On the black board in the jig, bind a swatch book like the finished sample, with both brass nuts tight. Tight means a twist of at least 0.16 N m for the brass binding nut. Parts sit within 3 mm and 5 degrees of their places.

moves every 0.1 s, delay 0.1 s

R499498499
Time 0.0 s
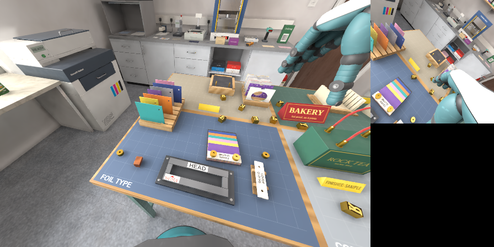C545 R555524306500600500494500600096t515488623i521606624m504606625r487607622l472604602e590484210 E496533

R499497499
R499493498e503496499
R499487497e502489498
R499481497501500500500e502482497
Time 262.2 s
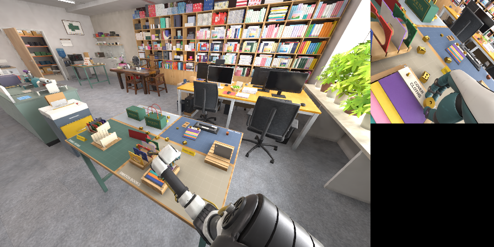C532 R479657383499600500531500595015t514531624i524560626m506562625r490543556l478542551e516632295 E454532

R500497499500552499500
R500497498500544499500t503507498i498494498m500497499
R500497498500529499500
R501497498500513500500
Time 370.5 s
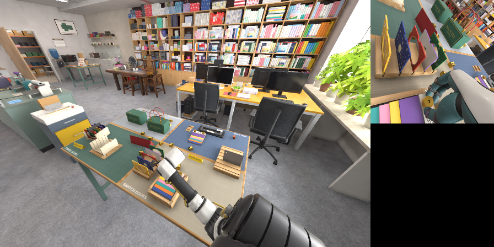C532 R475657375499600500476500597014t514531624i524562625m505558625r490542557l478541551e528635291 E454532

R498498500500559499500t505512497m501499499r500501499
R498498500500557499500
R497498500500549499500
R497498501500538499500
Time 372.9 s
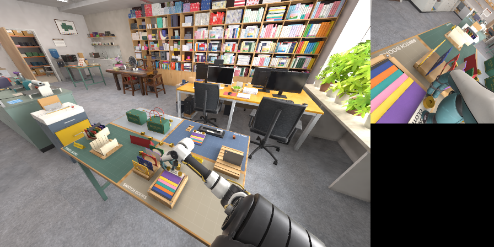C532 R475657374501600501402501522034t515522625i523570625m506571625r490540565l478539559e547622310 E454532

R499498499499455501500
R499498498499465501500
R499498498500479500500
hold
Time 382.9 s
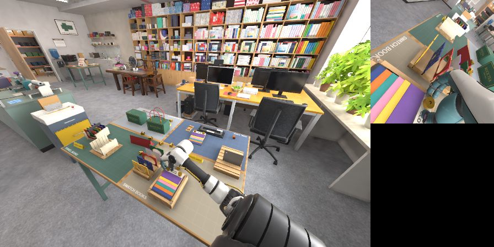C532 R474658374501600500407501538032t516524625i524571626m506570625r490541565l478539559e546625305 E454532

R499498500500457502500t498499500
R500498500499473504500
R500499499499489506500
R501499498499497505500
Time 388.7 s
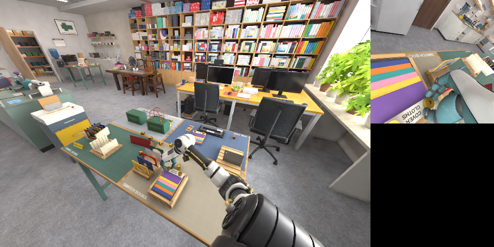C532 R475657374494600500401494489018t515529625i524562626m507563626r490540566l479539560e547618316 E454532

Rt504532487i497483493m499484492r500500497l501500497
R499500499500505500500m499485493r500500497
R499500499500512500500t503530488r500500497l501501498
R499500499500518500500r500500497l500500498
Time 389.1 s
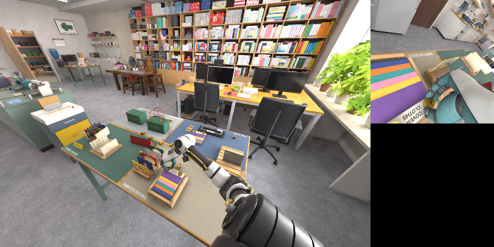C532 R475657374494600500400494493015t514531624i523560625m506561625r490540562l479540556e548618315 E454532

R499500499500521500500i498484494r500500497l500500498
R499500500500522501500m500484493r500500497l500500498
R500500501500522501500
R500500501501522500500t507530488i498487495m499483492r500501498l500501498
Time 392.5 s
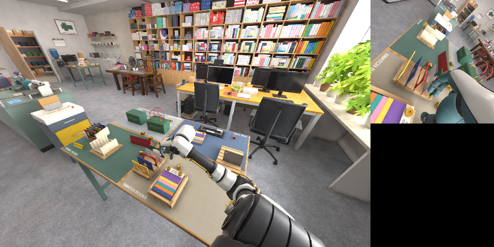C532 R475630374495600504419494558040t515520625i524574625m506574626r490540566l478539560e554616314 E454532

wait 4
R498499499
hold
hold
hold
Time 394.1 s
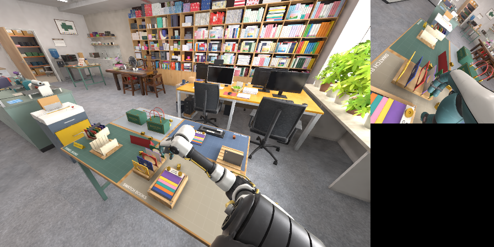C532 R474630374495600504419494558040t515520625i524574625m506574626r490540566l478539560e553617314 E454532

done
